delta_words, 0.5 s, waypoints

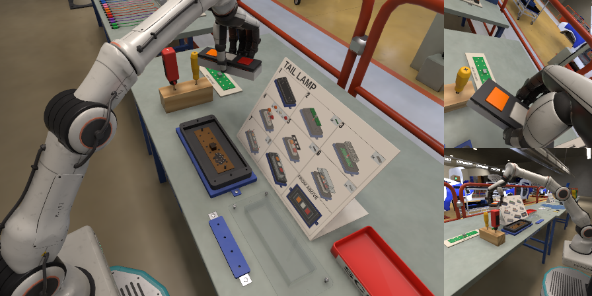R 23 458 833, 0 100 -1, 44 1 90, 53, tips 22 28 177, 29 102 178, 6 102 178, -18 101 173, -39 99 155. Base. Camera 1533, 0 72 70, 100 0 0

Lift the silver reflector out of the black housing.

R right 41 down 90 away 31 tipaway 1 ccw 8 close 14t499521496i500488498m500494498r499498500l500500500 B500500500
